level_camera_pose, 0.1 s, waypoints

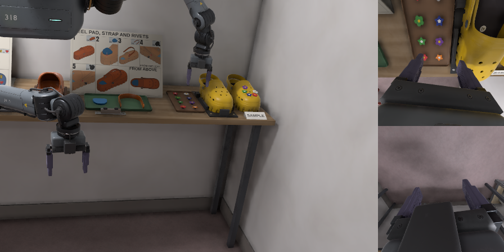R -288 672 1088, 0 100 0, -92 0 -38, 94. L 113 539 1727, 0 100 0, 100 0 7, 75. Base. Camera 657, 5 40 91, 99 -14 0
R428668522500600500408500462094 L528635682500600500600500507075 B500500500

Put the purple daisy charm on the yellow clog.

L527639684500600500600500492043
